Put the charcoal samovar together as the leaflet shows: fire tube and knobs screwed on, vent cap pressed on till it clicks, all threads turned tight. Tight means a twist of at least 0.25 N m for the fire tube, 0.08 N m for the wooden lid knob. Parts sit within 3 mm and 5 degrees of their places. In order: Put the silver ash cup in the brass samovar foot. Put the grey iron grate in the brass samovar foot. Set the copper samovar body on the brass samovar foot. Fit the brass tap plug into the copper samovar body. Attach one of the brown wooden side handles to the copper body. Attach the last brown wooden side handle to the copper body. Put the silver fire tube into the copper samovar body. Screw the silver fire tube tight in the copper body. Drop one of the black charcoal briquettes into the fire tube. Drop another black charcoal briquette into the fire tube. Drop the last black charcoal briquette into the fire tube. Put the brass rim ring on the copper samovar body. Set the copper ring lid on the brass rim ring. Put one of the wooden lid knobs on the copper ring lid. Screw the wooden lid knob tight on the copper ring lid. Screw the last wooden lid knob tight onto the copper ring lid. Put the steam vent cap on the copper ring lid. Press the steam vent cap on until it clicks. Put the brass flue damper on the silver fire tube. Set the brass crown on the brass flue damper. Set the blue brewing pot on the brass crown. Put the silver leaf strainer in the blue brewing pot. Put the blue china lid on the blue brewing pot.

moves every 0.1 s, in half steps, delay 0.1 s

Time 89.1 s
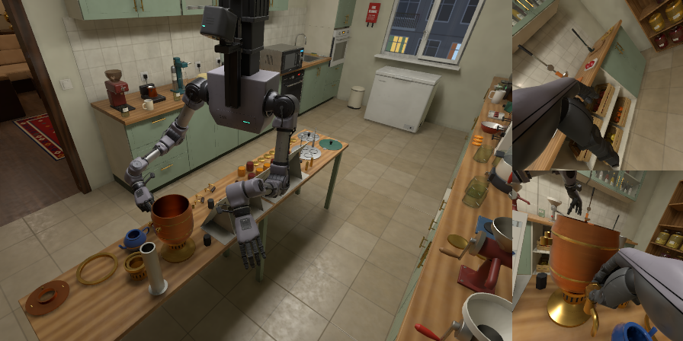C534 R384732503549585483534463414003t515538625i521557626m505554626r488542558l472539553e389678598 L496698414522597486486517597096t515512623i526395624m505394625r484394622l460398603e529687505

R498500500487468496500
R498500498487466496500
R498500498487466496500
R498500498489468494500
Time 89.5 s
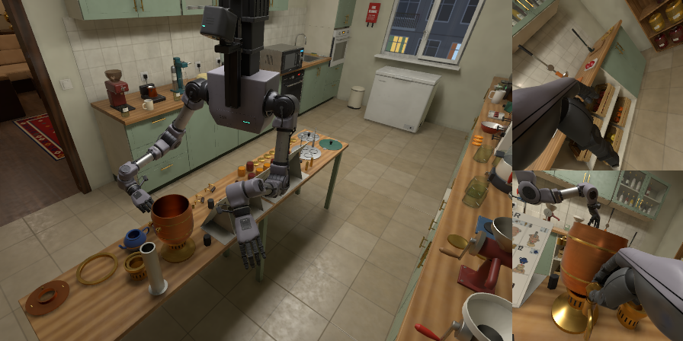C534 R384732504556582487552453429003t515537624i521557626m505554626r488542558l473539553e387678586 L496698413522597486486517597096t515512623i526395624m505394625r484394622l460398603e529687505

R498500498491468494500
R498500498491468494500
R500500498493476495500
R500500498497484495500t500504499i500496499m500498499
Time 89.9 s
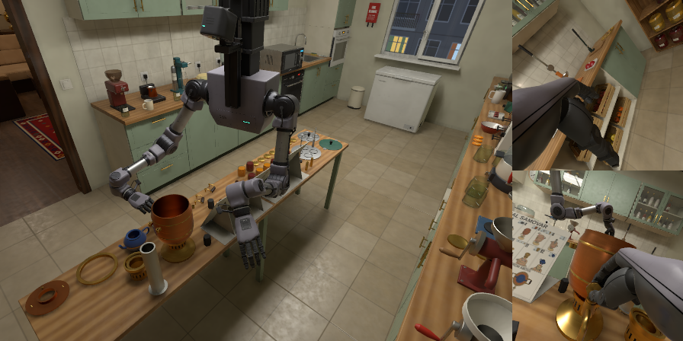C534 R384732503562578493564445446003t515537624i521557626m505554626r488542558l473539553e385677573 L496698413522597486486517597096t515512623i526395624m505394625r484394622l460398603e529687505

R500500498500490498500t500502500i500499500m500499500
Rt500500499i500500499m500501500
Rt500500499i500501500
Rt500500499m500501500
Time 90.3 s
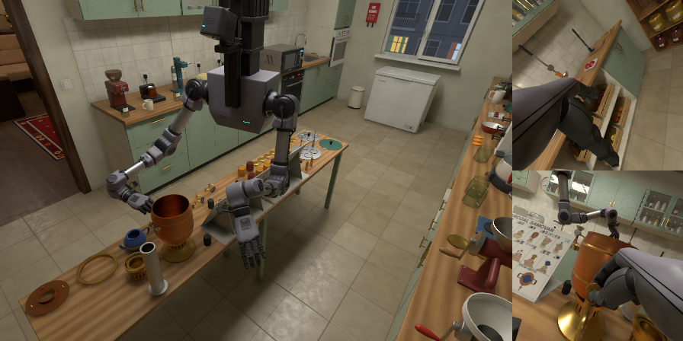C534 R384732503563578496566445449006t515536624i521558626m505555626r488542558l473539553e385677569 L496698414522597486486517597096t515512623i526395624m505394625r484394622l460398603e529687505

Rt500499500i500501500m500501500
Ri500496499m500497499r500498508l500499507
Ri499492499m500495499
R500500502500498500500i499493499
